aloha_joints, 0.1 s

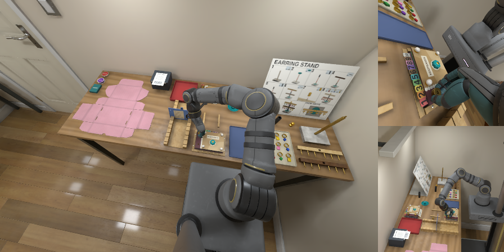R joints 7 61 53 91 -36 89 -152, 358 168 40, 0 0 -100, -86 -51 0, 13, tips 13 25 105, 18 53 106, 3 50 105. Torso joints 552. Base. Head 9 60. Camera 6 170 708, 50 8 -86, 16 -99 0
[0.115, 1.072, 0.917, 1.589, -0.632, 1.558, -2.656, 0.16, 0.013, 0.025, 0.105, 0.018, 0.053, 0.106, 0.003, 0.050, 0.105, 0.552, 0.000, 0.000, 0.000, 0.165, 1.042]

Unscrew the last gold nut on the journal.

[0.034, 1.037, 0.932, 1.684, -0.869, 1.599, -2.964, 0.01, 0.014, 0.041, 0.099, 0.017, 0.039, 0.101, 0.003, 0.047, 0.103, 0.552, 0.000, 0.000, 0.000, 0.164, 1.042]
